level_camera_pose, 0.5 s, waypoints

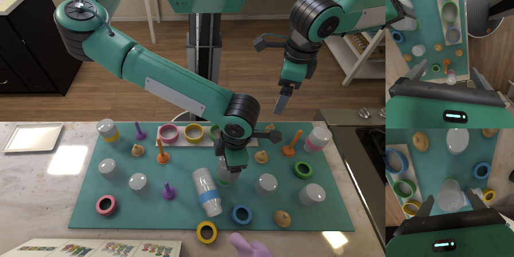R 89 546 283, 0 100 0, 12 0 -99, 84. L 233 416 423, 0 100 1, 36 0 93, 110. Base. Camera 668, -2 80 60, 100 2 0
R522636321500600500512500401084 L558604356500600501536500593110 B500500500

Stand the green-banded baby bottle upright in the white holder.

R522636321500600500512500401050 L558604356499600501536499593110 B501501500
